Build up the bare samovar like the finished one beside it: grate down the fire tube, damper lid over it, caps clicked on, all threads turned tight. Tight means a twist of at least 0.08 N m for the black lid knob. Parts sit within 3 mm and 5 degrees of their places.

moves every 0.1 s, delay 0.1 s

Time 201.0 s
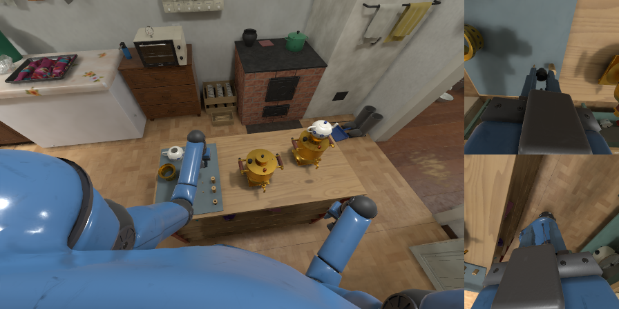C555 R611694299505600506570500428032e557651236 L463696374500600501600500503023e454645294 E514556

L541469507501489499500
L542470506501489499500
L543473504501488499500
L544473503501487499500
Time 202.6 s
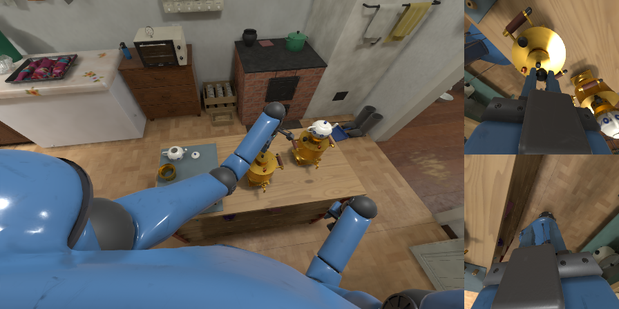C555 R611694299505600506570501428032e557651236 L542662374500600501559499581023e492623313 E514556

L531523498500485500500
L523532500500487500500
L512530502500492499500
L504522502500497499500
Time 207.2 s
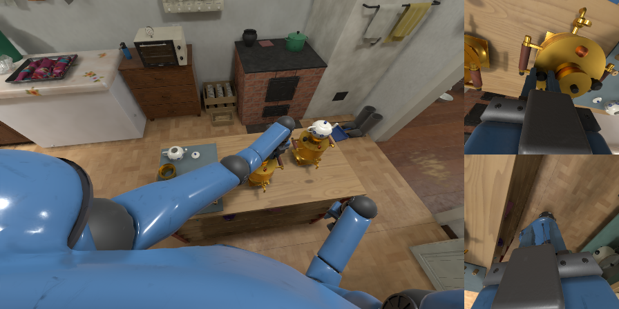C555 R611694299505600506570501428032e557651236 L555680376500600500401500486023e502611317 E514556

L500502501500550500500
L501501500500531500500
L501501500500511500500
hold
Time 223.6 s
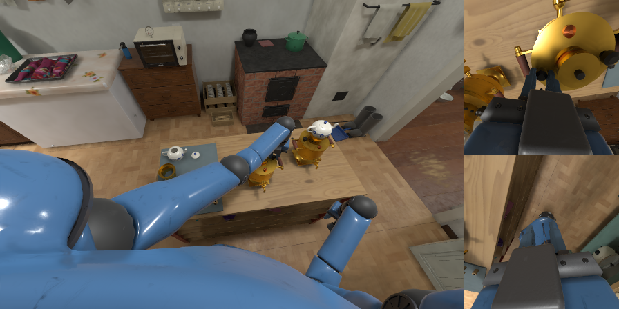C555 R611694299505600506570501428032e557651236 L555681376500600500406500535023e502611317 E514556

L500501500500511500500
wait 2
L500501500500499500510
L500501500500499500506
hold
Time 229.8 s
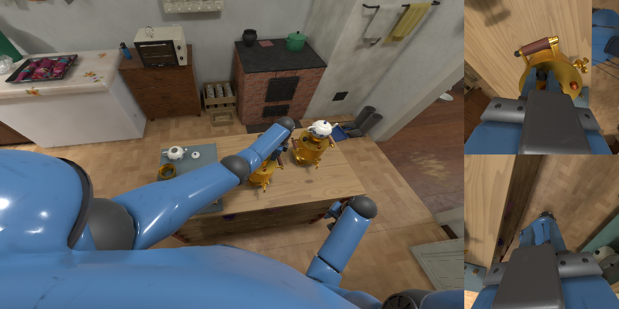C555 R611694299505600506570501428032e557651236 L555681375500600500461500408023e502611317 E514556

L500500501500508500500
L500500501500506500500
hold
hold
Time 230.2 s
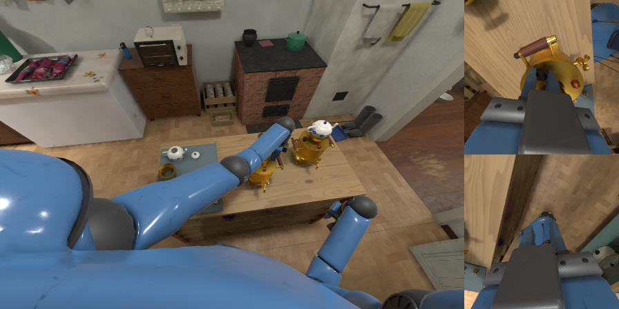C555 R611694299505600506570501428032e557651236 L555681375500600500455500411023e501612317 E514556

L500500501500505500500
L500500500500508500500
L500500500500506500500
hold
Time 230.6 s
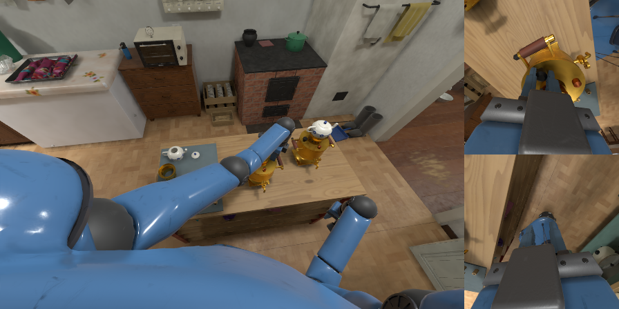C555 R611694299505600506570501428032e557651236 L555681375500600500449500414023e501612317 E514556

hold
L500500500500501500510
L500500500500501500506
hold
hold
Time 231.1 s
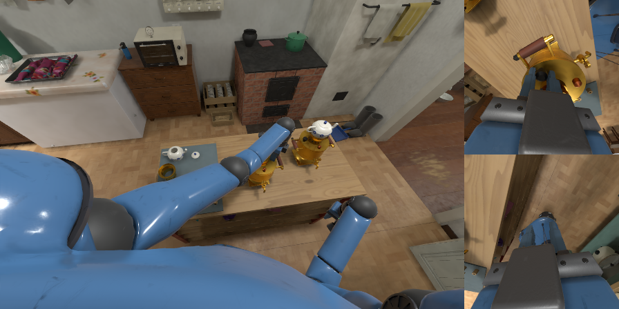C555 R611694299505600506570501428032e557651236 L555681375500600500448500415031e501612316 E514556

L500497500
L500485500
L498474500501499500500
L486474502502498500500
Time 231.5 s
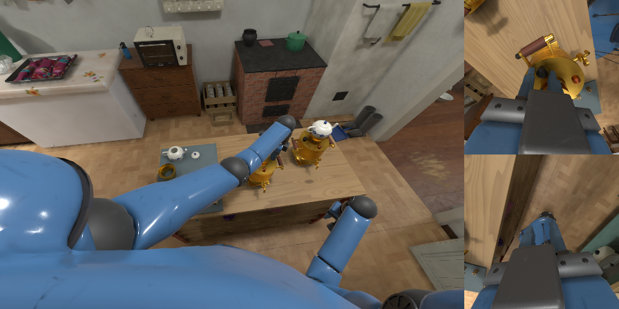C555 R611694299505600506570501428032e557651236 L555677375500600500448500415029e501612316 E514556

L473479504504496501500
L459485503505491500500
L451489499505488498503
L447496496504486497500
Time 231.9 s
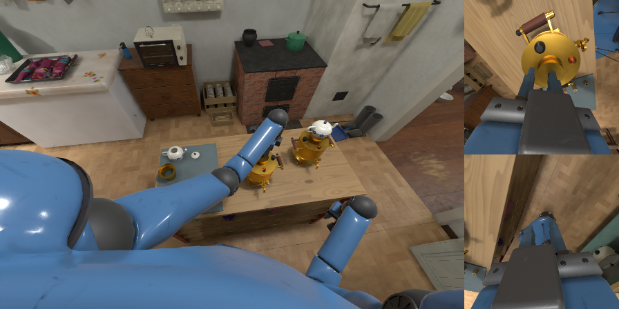C555 R611694299505600506570501428032e556651236 L542668376500600507456506410029e493622312 E514556

L446501495504484496500
L447506495504484495500
L448510495504485494500
L448513496503486494500
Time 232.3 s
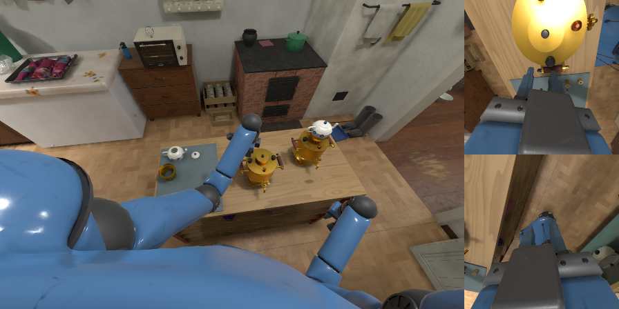C555 R611694299505600506570501428032e557651236 L519669374506599514479515403032e478636303 E514556

L449514496503487494500
L449515496504488494500
L450516495504489495500
L450516494504491495500
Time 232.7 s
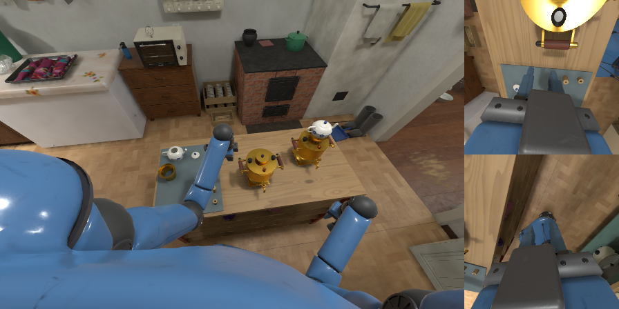C555 R611694299505600506570501428032e557651236 L496676372512597521500521402032e463645291 E514556

L450517494504492496500
L450517494505493497500
L450518494505493498500
L450519494505494499500
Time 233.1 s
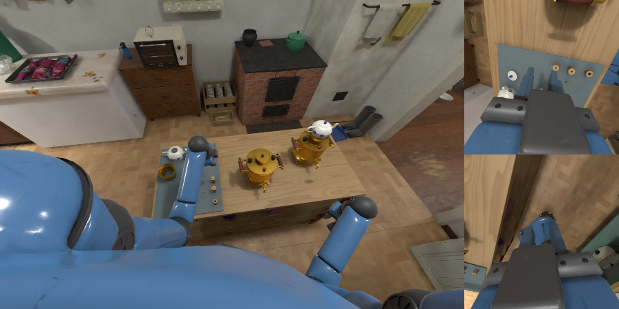C555 R611694299505600506570501428032e557651236 L474683370515594529513527405032e454649278 E514556

L450519494506495500500
L451521494506494502500
L451522495505494504500
L450523495504494505500
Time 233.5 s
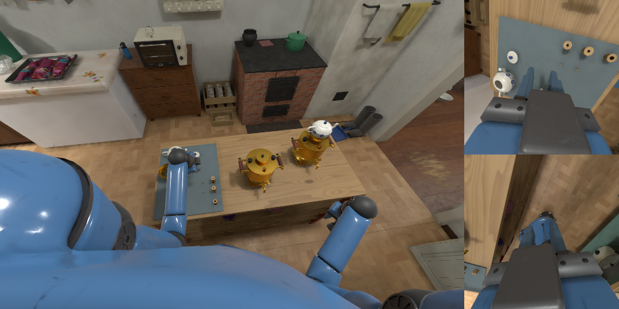C555 R611694299505600506570501428032e557651236 L452692367512592538521535409032e451651267 E514556

L450524495504493506500
L450524495503492507500
L450524495502492508500
L451524493502491509500
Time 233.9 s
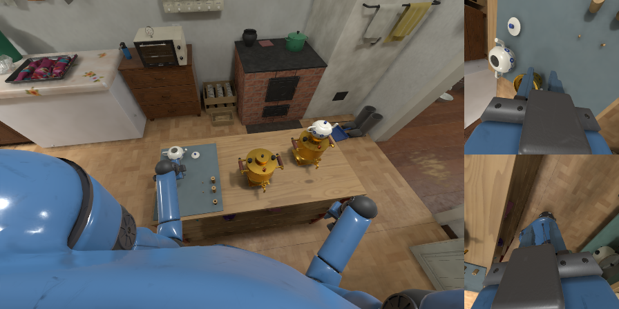C555 R611694299505600506570501428032e557651236 L432701366501590543526541413032e451651263 E514556

L453523493502490509500
L464518494501492507500
L476512496500494505500
L488506499500496503500
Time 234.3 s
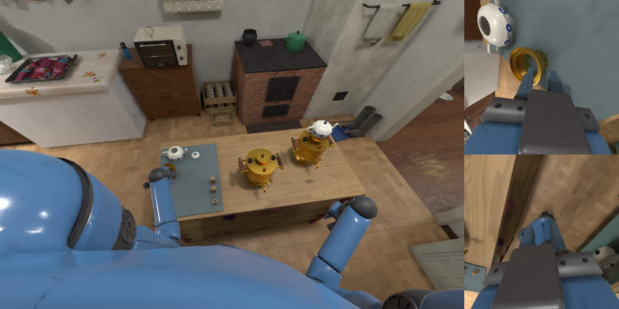C555 R611694299505600506570501428032e557651236 L412712362484588544533547418032e451651263 E514556

L496502500
hold
hold
hold
L498505503
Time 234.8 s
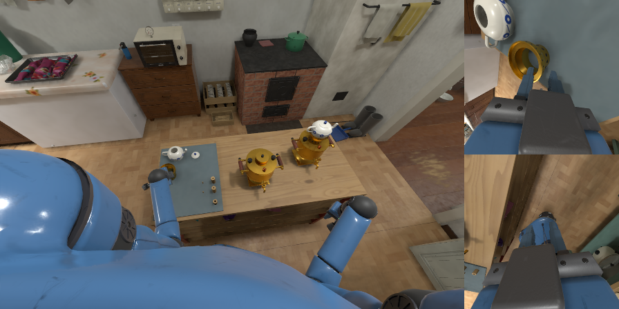C555 R611694299505600506570501428032e557651236 L409713362482588544534548419032e450651263 E514556

L496510506
L496514508
L496515509500500501500
L497513507
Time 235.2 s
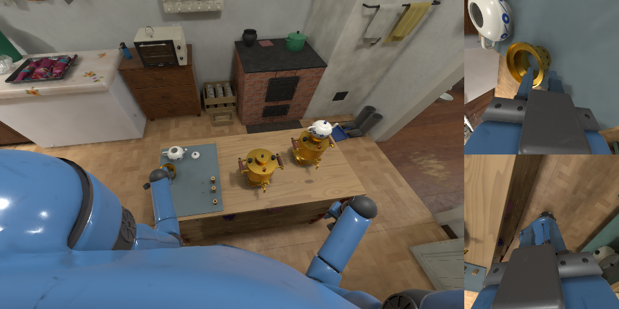C555 R611694299505600506570501428032e557651236 L408718365482588544534548419032e449651266 E514556

L498509505
L499505502
hold
hold
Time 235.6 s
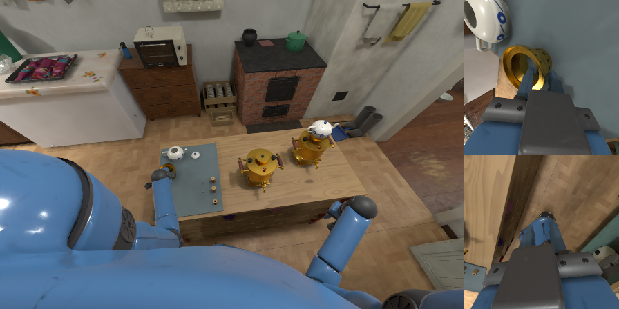C555 R611694299505600506570501428032e557651236 L407721367481588544534548419032e448650269 E514556

L500499500500501500468
L500500500
L499501500
hold
hold
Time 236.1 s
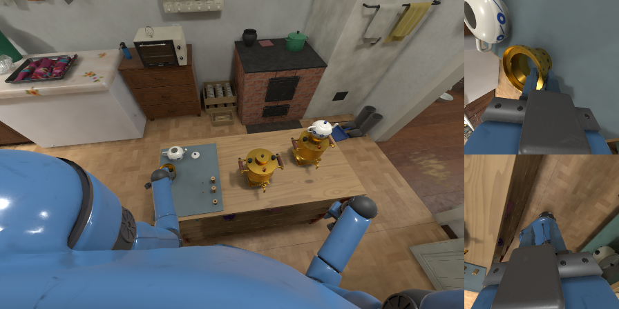C555 R611694299505600506570501428032e557651236 L407721367481588544533548419021e448650269 E514556

L500499501
hold
hold
hold
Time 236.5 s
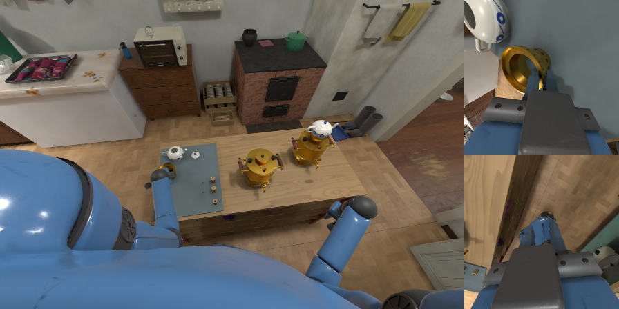C555 R611694299505600506570501428032e557651236 L407721367482588544533547418015e448650270 E514556

hold
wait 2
L500489499
L502478501
L511470509500501500500
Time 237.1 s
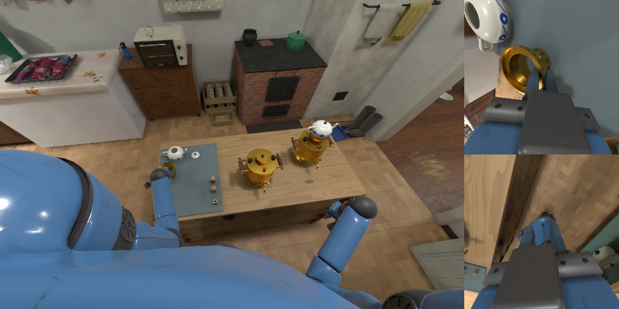C555 R611694299505600506570500428032e557651236 L407718367482588544533548418015e448650269 E514556

L521466516499502499500
L530468522498502499500
L536472524498503500500
L539475523498503500500
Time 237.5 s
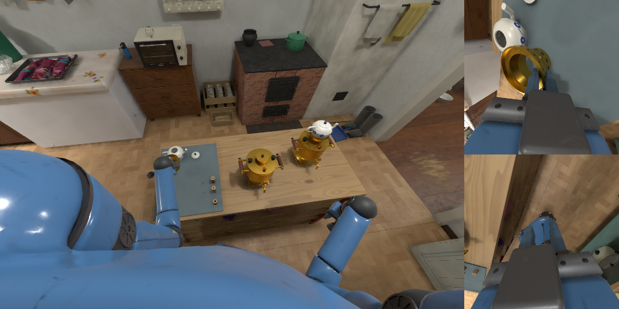C555 R611694299505600506570501428032e557651236 L418705375483589542531545416015e448650272 E514556

L541477522498502500500
L543478519498502500500
L544478517
L545478514499501500500
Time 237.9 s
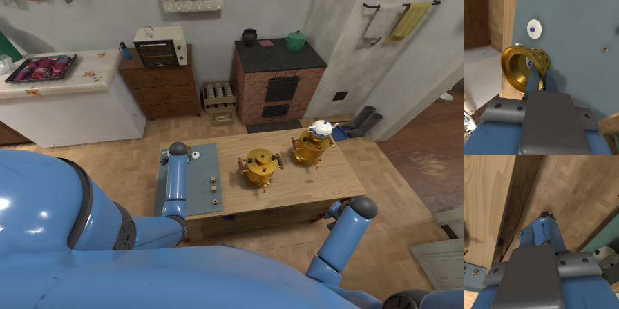C555 R611694299505600506570500428032e557651236 L436695383484591539528542414014e450649280 E514556

L546479512
L546480510499501500500
L547480508
L547480506500500501500
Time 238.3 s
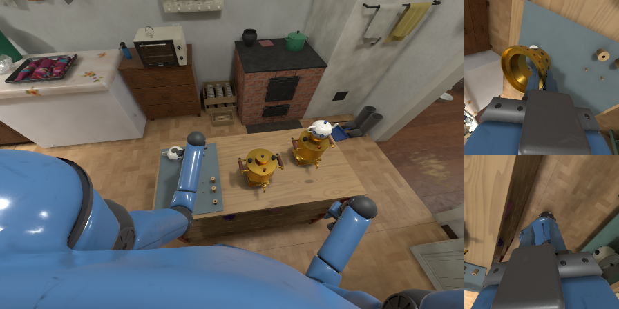C555 R611694299505600506570500428032e557651236 L456686389484591538527541413014e454647287 E514556

L548481503
L548481500
L548481498
L548481495501499500500
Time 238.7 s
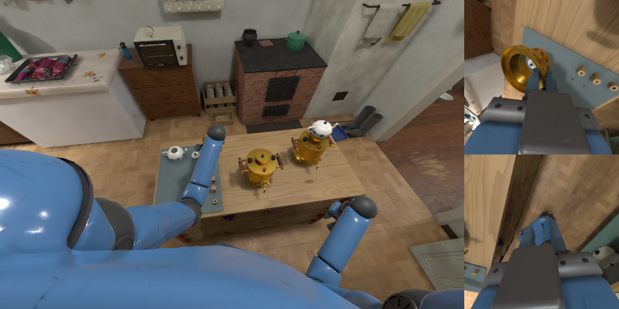C555 R611694299505600506570500428032e557651236 L478678389483591538527541413014e461644293 E514556

L548481493
L547481491501499500500
L547482489
L547483486502499500500
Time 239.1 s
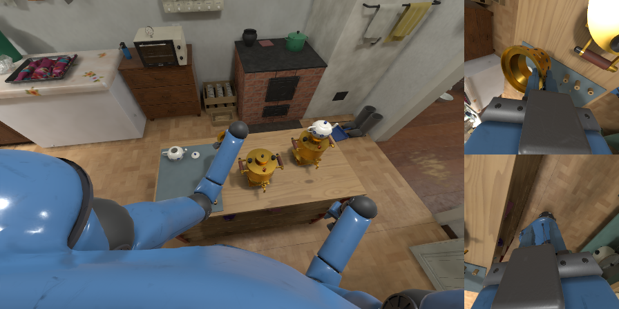C555 R611694299505600506570500428032e557651236 L499670386482591538529542414014e470641297 E514556

L546483484
L545484481502499500500
L545484479502499500500
L544485477502499500500
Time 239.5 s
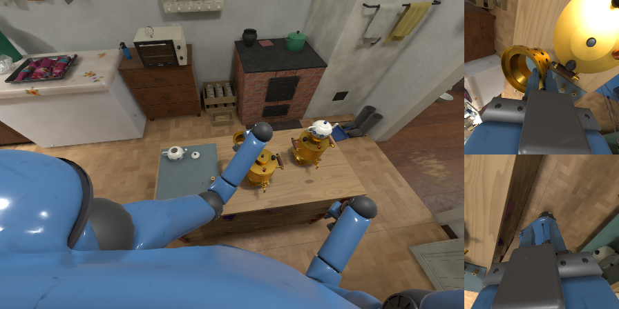C555 R611694299505600506570500428032e557651236 L520663378481589541530545416014e480638298 E514556

L543488475502498499500
L541492474503498499500
L538498475502499499500
L524506484
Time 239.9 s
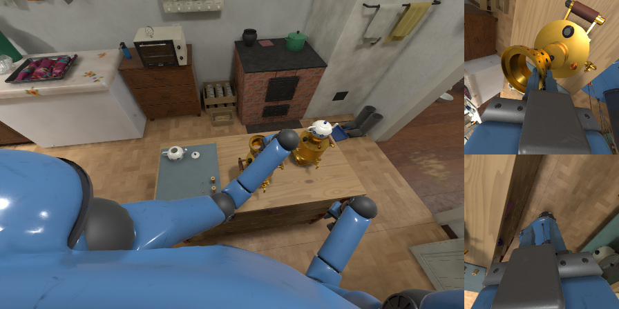C555 R611694299505600506570500428032e557651236 L538659367481588543532547418014e490635295 E514556

L510512493501500500500
L502510498
L499504500
L499501500
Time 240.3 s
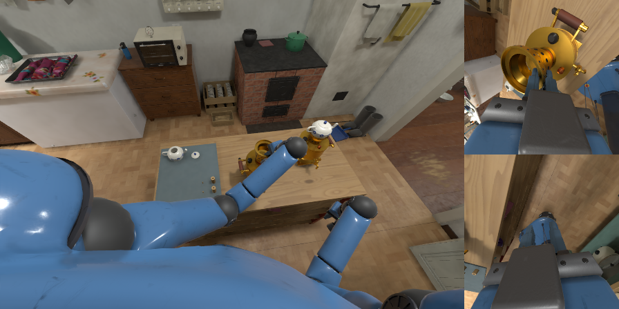C555 R611694299505600506570501428032e556651236 L543663364481588544533548418014e493634293 E514556

hold
hold
hold
hold
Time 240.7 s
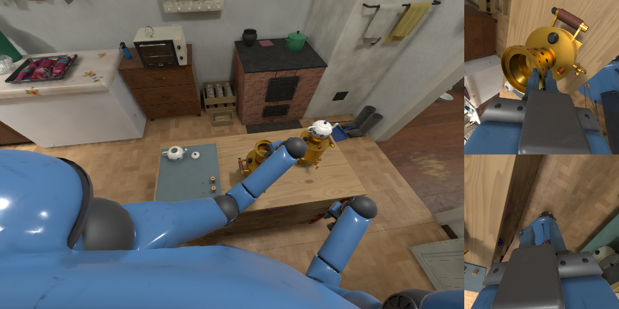C555 R611694299505600506570501428032e557651236 L543663364481588544533548418014e493634293 E514556

hold
L499500500500499499500
L499502500499499498500
L499505500
L499508500
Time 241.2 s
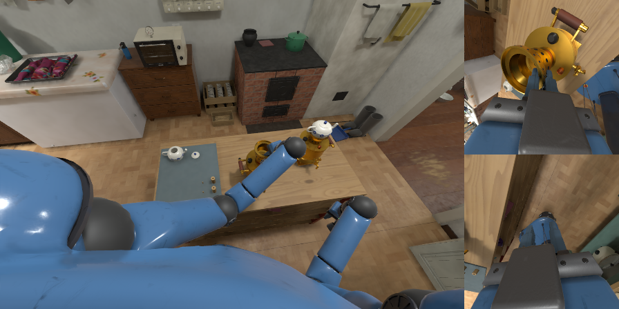C555 R611694299505600506570501428032e557651236 L543664364482589543534546418014e492634293 E514556

L499512500
L500514500
L500515499
L500516499
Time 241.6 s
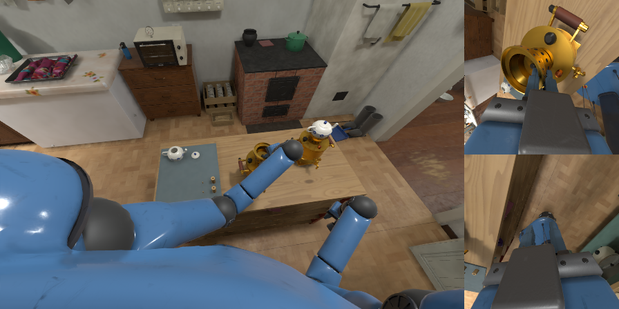C555 R611694299505600506570501428032e557651236 L543669365482589542534546418014e491635292 E514556

L500512498
L500508498
L500504498
hold
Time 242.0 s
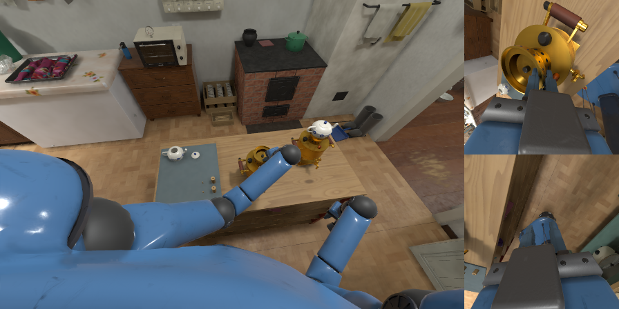C555 R611694299505600506570501428032e557651236 L543675364482589543534546418014e490636291 E514556

hold
L500501499499500499511
hold
L500501499500500500500
